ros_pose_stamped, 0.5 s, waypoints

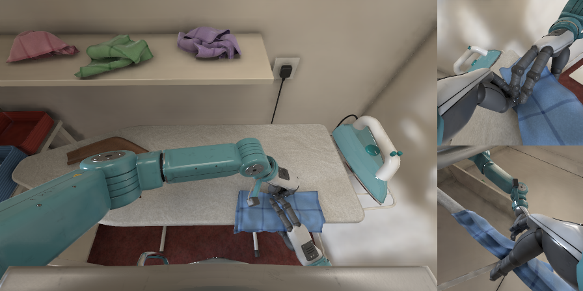R 275 -169 874, 79 35 -50, 45 21 87, 96, tips 15 -9 124, 21 102 125, 4 102 125. L 334 -178 894, 1 -1 -100, -6 100 -1, 0, tips 18 -43 123, 20 -58 124, 6 -49 125. Base. Head 0 54. Camera 110 0 1456, 58 0 -81, 0 -100 0
right_pose: {position: {x: 0.2745, y: -0.1689, z: 0.8743}, orientation: {x: 0.469, y: 0.727, z: 0.420, w: 0.274}}
right_gripper: {position: 0.0958}
right_thumb: {thumb_x: 0.0147, thumb_y: -0.0087, thumb_z: 0.1241}
right_index: {index_x: 0.0214, index_y: 0.1020, index_z: 0.1252}
right_middle: {middle_x: 0.0040, middle_y: 0.1021, middle_z: 0.1251}
left_pose: {position: {x: 0.3341, y: -0.1776, z: 0.8937}, orientation: {x: -0.031, y: 1.000, z: -0.004, w: 0.004}}
left_gripper: {position: 0.0000}
left_thumb: {thumb_x: 0.0177, thumb_y: -0.0434, thumb_z: 0.1232}
left_index: {index_x: 0.0202, index_y: -0.0576, index_z: 0.1239}
left_middle: {middle_x: 0.0055, middle_y: -0.0493, middle_z: 0.1247}
base: {forward: 0.0000, left: 0.0000, turn_left: 0.000}
head: {pan: -0.001, tilt: 0.950}

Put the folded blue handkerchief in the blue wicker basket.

right_pose: {position: {x: 0.2663, y: -0.1693, z: 0.8920}, orientation: {x: 0.467, y: 0.730, z: 0.421, w: 0.269}}
right_gripper: {position: 0.0952}
right_thumb: {thumb_x: 0.0148, thumb_y: -0.0088, thumb_z: 0.1243}
right_index: {index_x: 0.0212, index_y: 0.1011, index_z: 0.1252}
right_middle: {middle_x: 0.0040, middle_y: 0.1023, middle_z: 0.1251}
left_pose: {position: {x: 0.3339, y: -0.1765, z: 0.8897}, orientation: {x: -0.027, y: 1.000, z: 0.001, w: -0.001}}
left_thumb: {thumb_x: 0.0192, thumb_y: -0.0693, thumb_z: 0.1096}
left_index: {index_x: 0.0202, index_y: -0.0431, index_z: 0.1177}
left_middle: {middle_x: 0.0050, middle_y: -0.0393, middle_z: 0.1192}
base: {forward: -0.0001, left: 0.0000, turn_left: 0.000}
